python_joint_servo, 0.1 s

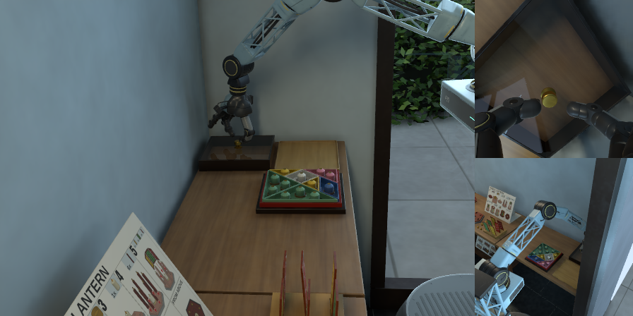R joints 11 59 -22 78 22 40 15, 814 -350 875, 8 -11 -99, 60 -79 14, 35, tips 0 -30 158, 30 124 157, 0 28 160, -30 122 159. Torso joints 570. Base. Camera 762 1536 1551, 3 -93 -37, -100 0 -6
arm.servo_j([0.186, 1.032, -0.376, 1.363, 0.388, 0.695, 0.262])
arm.gripper.move(0.035)
arm.move_thumb(0.000, -0.030, 0.158)
arm.move_index(0.030, 0.124, 0.157)
arm.move_middle(0.000, 0.028, 0.160)
arm.move_ring(-0.030, 0.122, 0.159)
torso.move(0.570)
base.move(0.000, 0.000, 0.000)

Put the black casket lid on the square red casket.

arm.servo_j([0.190, 1.053, -0.369, 1.359, 0.393, 0.677, 0.261])
arm.gripper.move(0.032)
arm.move_thumb(0.000, -0.028, 0.158)
arm.move_middle(0.000, 0.026, 0.160)
arm.move_ring(-0.030, 0.125, 0.156)
